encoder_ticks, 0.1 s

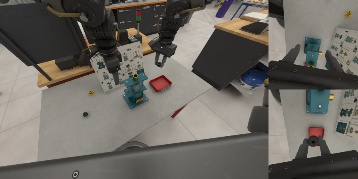R joints 131 19 -130 97 -60 35 -145, 547 -204 281, 0 1 -100, 78 63 0, 30. L joints 127 9 -104 108 -70 32 119, 445 53 304, 0 0 -100, 95 33 0, 76. Torso joints 719. Base. Head -6 53. Camera 125 -9 607, 60 -7 -79, -11 -99 0
3537,2266,565,3153,1365,2450,393,30,3494,2148,866,3277,1247,2418,3407,76,719,0,0,2048,1975,2646

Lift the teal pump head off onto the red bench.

3507,2335,575,3115,1289,2422,440,19,3484,2050,841,3134,1249,2438,3382,76,719,0,0,2048,1975,2646
